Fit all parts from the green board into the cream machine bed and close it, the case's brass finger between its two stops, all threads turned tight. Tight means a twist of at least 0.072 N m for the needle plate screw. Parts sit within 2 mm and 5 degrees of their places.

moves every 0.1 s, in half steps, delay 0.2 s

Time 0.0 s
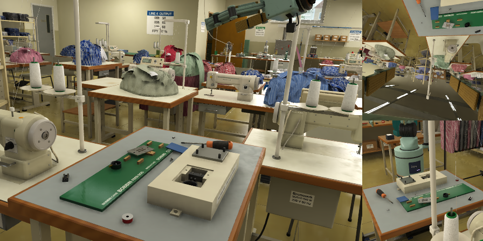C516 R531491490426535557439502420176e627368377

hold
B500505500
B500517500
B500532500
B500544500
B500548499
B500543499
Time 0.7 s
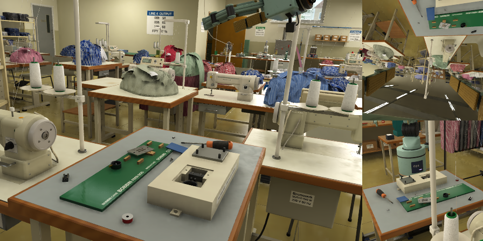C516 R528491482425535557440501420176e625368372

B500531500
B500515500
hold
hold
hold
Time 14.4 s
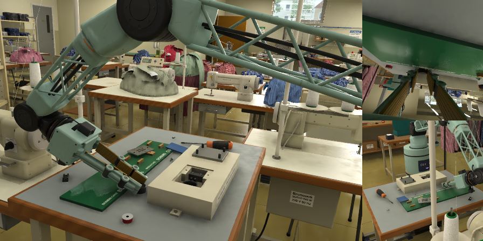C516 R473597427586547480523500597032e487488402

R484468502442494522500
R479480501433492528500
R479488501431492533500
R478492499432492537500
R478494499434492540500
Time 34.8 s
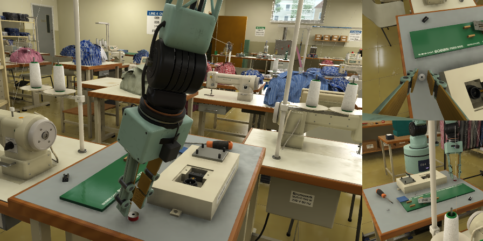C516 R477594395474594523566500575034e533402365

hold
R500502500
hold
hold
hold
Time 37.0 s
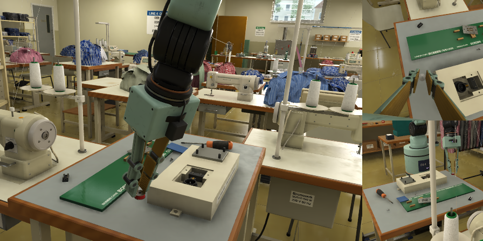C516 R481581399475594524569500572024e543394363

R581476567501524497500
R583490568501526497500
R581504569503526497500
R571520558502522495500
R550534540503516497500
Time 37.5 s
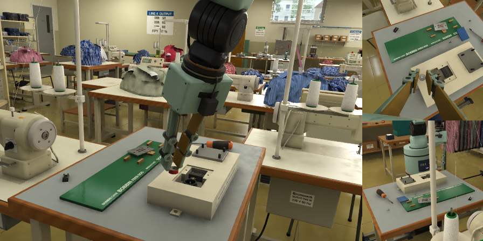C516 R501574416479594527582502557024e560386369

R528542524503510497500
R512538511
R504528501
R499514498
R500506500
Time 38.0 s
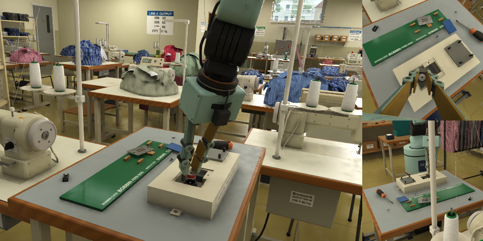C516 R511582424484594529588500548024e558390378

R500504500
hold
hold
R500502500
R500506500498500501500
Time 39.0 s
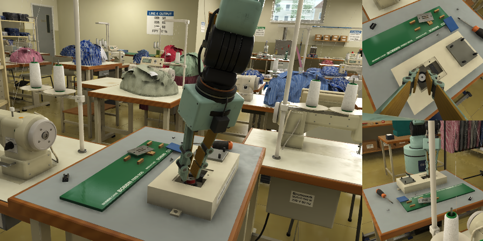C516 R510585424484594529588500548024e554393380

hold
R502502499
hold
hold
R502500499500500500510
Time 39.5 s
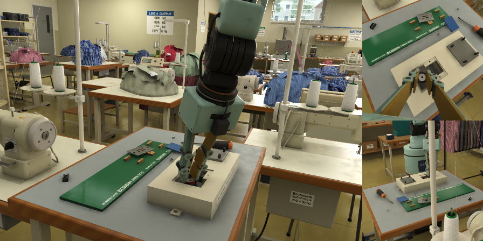C516 R510586424483594530588501548024e553394381

R502500499499500498508
hold
hold
hold
hold
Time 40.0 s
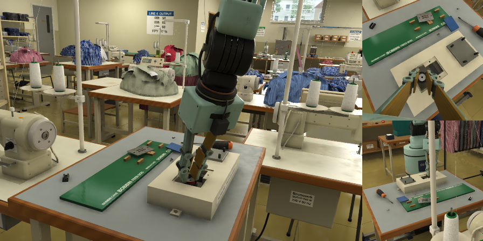C516 R510586424483594529588500548024e553394381

R500502500
hold
R500498500
R500490500
R496480499501500502500
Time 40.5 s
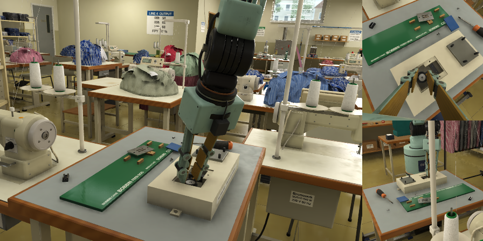C516 R511587424484594529588500548032e553394381

R483466500505502502500
R463458503511506502500
R430472506520512502500
R403492509525516500500
R395502509525518498500
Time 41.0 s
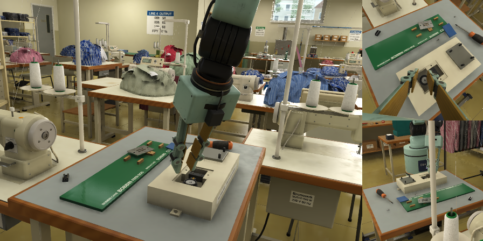C516 R505579424483592535589500545032e556390376

R401502509521518495500
R404504510515516495500
R404508510510516492500
R409506513504516492500
R407508514497514492500
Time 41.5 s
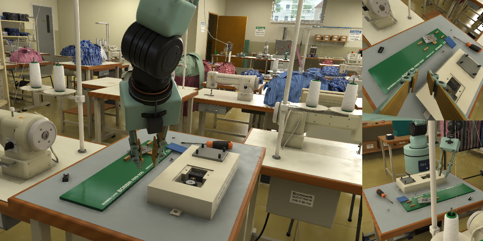C516 R479580427494586551595489530032e536400366

R407508514494512494500
R408510515487510494500
R410510517482508496500
R412510520475504500500
R412512520472502504500
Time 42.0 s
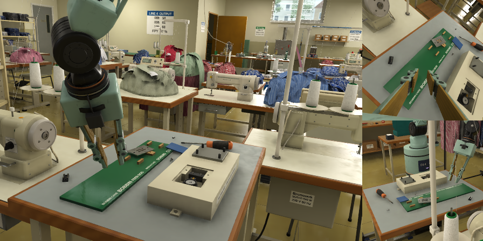C516 R455582430509589544597481518032e519414368

R411514525466500506500
R413516524463496509500
R421518523463492515500
R435520521468492518500
R451520517474492516500
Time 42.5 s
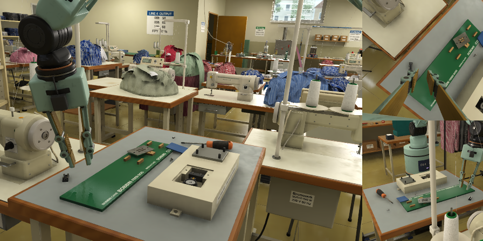C516 R431585434510598517597487522032e510429382

R469520513481494513500
R487516507491496510500
R499508504
R501502504
hold
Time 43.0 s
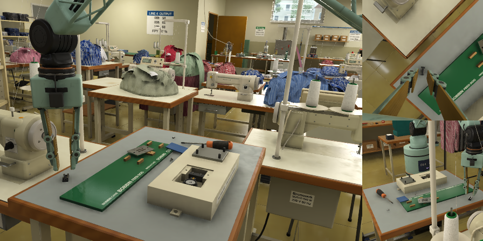C516 R422590437502600500596498528032e508439393

hold
R502500499
hold
R500500500500500500493
R500506500
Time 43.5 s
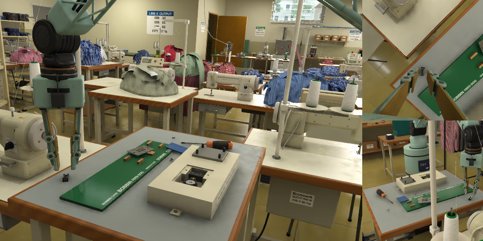C516 R422590437500600500596500528032e508438393

R500514500
R499524498
R499530498
R499530498
R500526500
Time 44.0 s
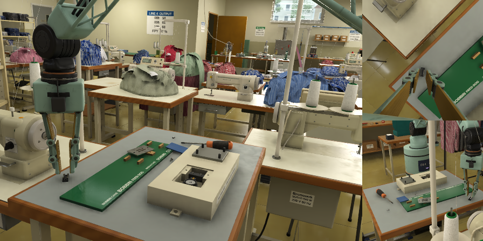C516 R422593437500600500596500528025e507440394

R500514500
R500506500
hold
hold
R500500500501500502475
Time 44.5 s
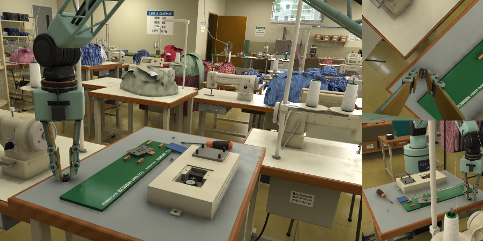C516 R422598437500600500596500528025e506443395

hold
R500500500500500500500
hold
hold
hold
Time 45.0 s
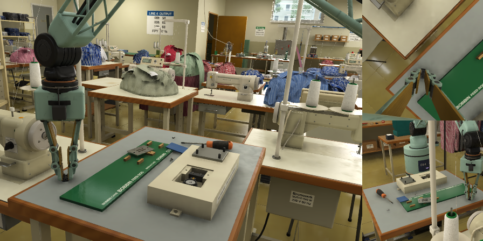C516 R422598437500600500596500528014e506442394

R500490500
R504476501
R525460500500494500500
R549456500500486500500
R574462499500480500500
R590470498499476498500
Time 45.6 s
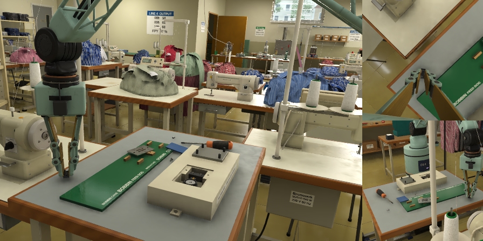C516 R424593437500600500596500530013e508438394

R599476499499472496500
R603476498498472494500
R603480498498472494500
R602482500498472494500
R604482500498472494500
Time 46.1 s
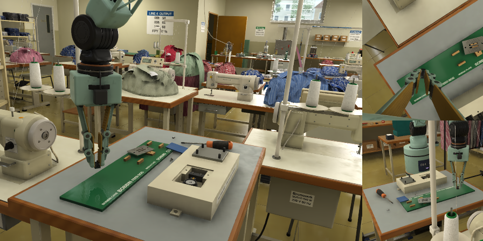C516 R447585436498600501586501551013e524420393

R606484499498472494500
R606486499499470496500
R606486499499470496500
R606488499498472494500
R606490499500472494500
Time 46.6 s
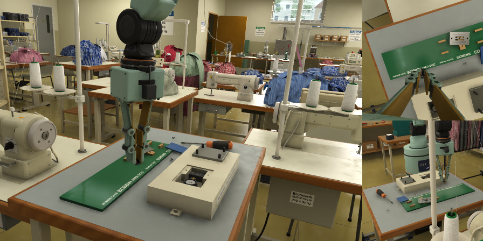C516 R475581436498600500570501572013e540407393

R606494499500470494500
R606496499501470496500
R597506500499474496500
R582514499499478496500
R555524500498486494500
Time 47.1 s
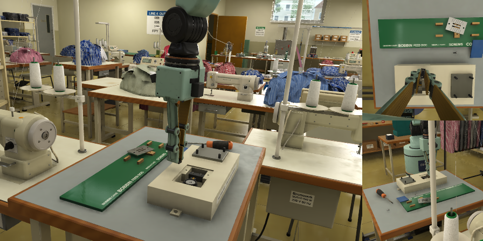C516 R503579436498600501547500588013e556397393

R530528500500492494500
R511522500501496496500
R504512499
R500504500
hold
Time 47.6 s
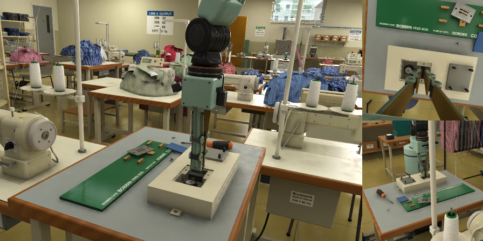C516 R516584436500600500536500593013e559397397

hold
hold
R500504500
R501506502498500501500
R501510502496500501500
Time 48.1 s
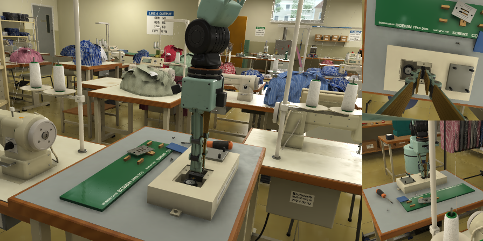C516 R516585436500600500536500593013e559397397

R500512500
R500512500498500501500
R500508500
R500504500
hold
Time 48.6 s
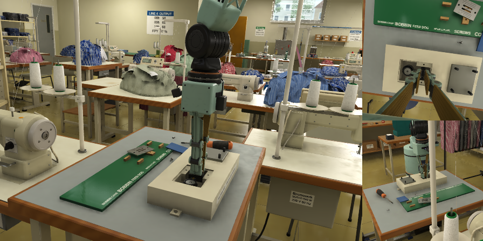C516 R516588436500600498536502593013e558399399

hold
R500502500499500498510
R500502500500500500507
hold
R500504500
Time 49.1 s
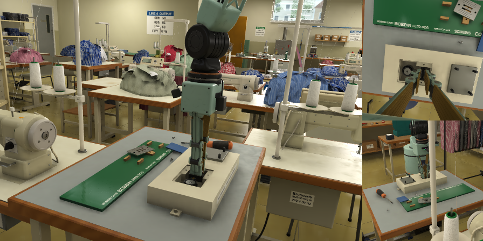C516 R516588436500600498536502593015e557399399

R500498500
R500488500
R500480500
R500476500
R500478500
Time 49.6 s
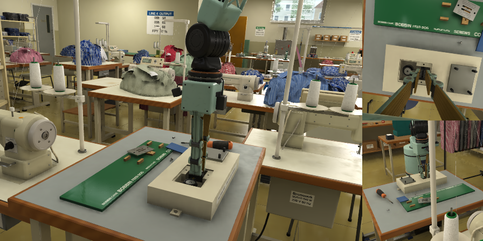C516 R516586436500600498536502593021e558399399

R500488500
hold
hold
R498486501500500500540
R495472504500498500540
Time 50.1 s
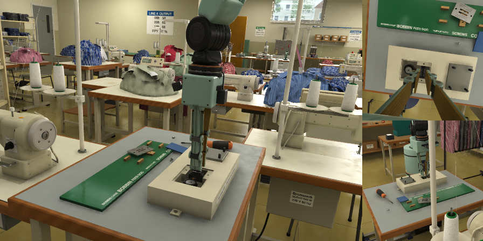C516 R516583436500600498536502593021e560396397

R481458519496488501540
R465458538494474502540
R447470559492462503533
R435486569491454505500
R429502576491452510500
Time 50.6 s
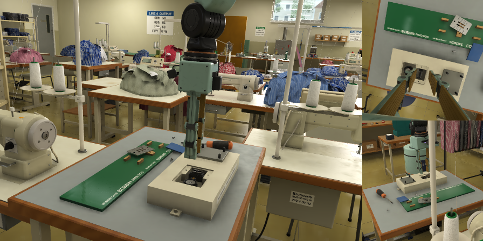C516 R511574441499600496524504597052e563394396

R431510575490450514500
R431514575491450518500
R431518575494450519500
R432520573495450521500
R432524573496450525500
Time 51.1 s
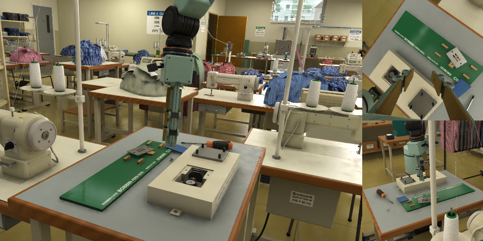C516 R493575461495599485478514597064e555407411

R435528574497452527500
R436528571497454529500
R440530564499456528500
R450530556501462527500
R461528541502472523500
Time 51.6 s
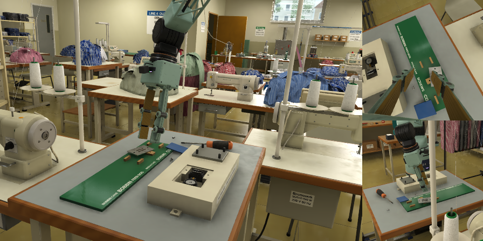C516 R475581479486596475435510576064e548425428

R476528528502484516500
R486520515503492509500
R496512506
hold
R501502502
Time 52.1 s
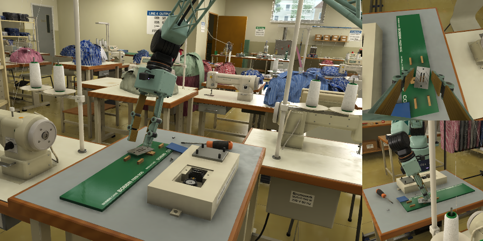C516 R468587487479593471421502561064e545438438

R500502500501502502500
hold
hold
R500504500
R500510500
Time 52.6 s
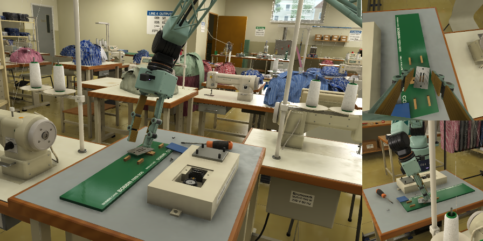C516 R468588487478593472422500562064e545437438

R500518500
R500520500
R500518500
R500512500
R500508500
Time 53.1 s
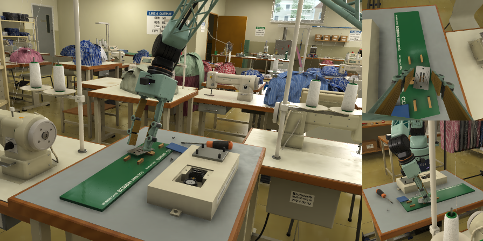C516 R468591487478593472422500562064e544439438

hold
hold
hold
R500500500500498500460
R500500500500498500460
R500500500500500500460
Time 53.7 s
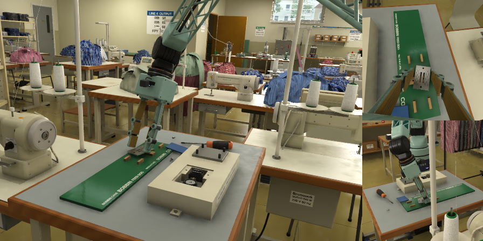C516 R468593487478593472421500562064e544440439

R500500500500500500460
R500500500500500500490
R500500500500500500490
R500500500500500500490
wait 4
R500488500
R502470499499502503500
R510444492498504505500
